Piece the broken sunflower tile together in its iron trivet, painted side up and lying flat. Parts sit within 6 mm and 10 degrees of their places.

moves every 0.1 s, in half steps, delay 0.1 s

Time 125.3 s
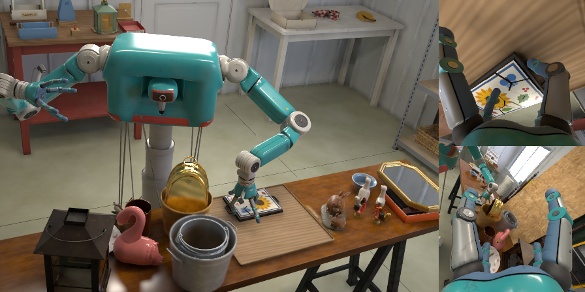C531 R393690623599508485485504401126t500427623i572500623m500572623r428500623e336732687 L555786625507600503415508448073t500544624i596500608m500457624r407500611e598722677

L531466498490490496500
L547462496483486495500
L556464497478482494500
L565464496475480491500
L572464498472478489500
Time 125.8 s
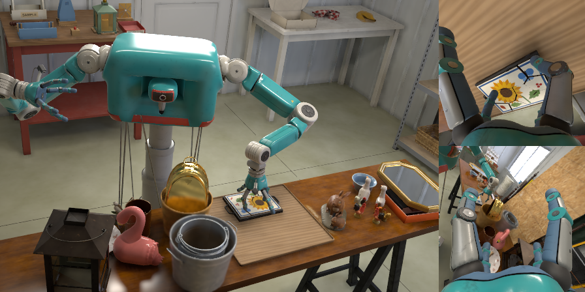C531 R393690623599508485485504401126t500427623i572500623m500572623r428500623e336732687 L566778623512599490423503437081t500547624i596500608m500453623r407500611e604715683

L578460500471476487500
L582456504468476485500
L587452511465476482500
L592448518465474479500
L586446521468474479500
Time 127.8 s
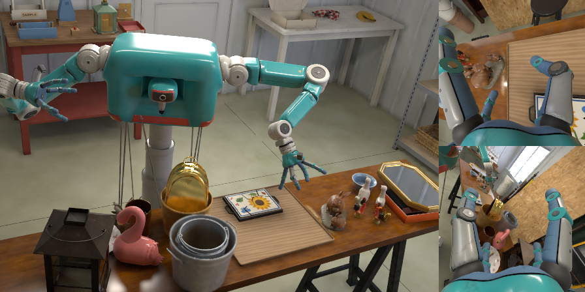C531 R393690623599508485485504401126t500427623i572500623m500572623r428500623e336732687 L606755629550574455450482415081t500547624i596500608m500453623r407500611e615684708

done
